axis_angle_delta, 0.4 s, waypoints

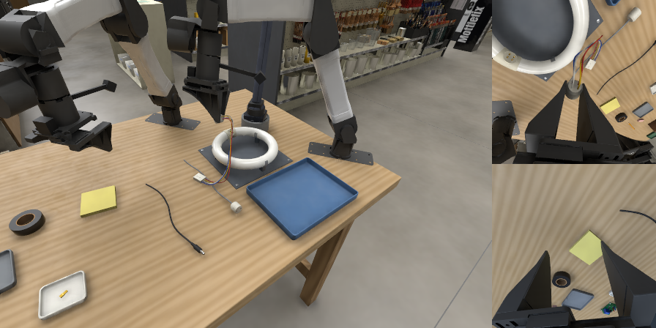R 396 -297 117, 0 -1 -100, -6 100 -1, 75. L 227 -40 151, 25 -4 -97, 97 -4 25, 21. Camera 764 186 469, -75 -21 -63, -29 96 3

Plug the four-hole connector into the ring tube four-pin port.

right position: 0.0 0.0 0.0
left position: -6.0 1.9 -4.0; rotation: 0.52 0.21 -0.83 29.2; gripper: 1.7
